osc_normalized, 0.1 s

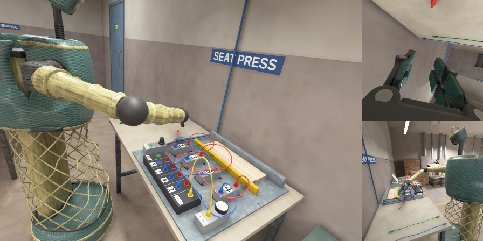R 750 190 187, -2 95 -30, -100 -2 1, 42. Base. Camera 688 -1067 649, 6 92 -38, 99 -1 12

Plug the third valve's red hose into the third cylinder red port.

[0.001, 0.011, -0.145, 0.000, 0.000, 0.000, 0.25, 0.000, 0.000, 0.000]
